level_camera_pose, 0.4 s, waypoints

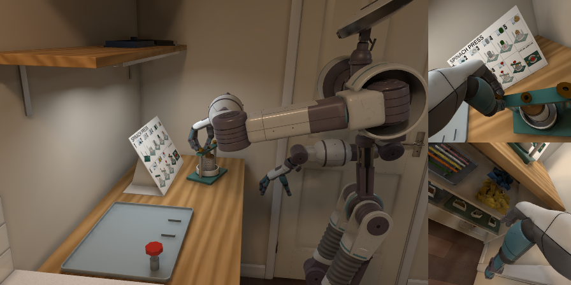R 359 802 1594, 10 99 5, -97 9 23, 119, tips 21 -14 152, 30 130 154, 6 130 155. L -45 515 1489, -3 100 -2, 99 3 -10, 14, tips 21 -40 153, 30 -70 153, 6 -80 155. Base. Camera 1555, 1 31 95, 100 -3 0
R590701648510599505403509523119t500500500i500500500m500500500 L489629622497600498599503490014t500500500i500500500m500500500 B500500500

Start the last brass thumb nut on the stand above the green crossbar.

R590701648510599505403508523119 L489630622497600498596503474000t498483495i500502500m501516493 B500499500
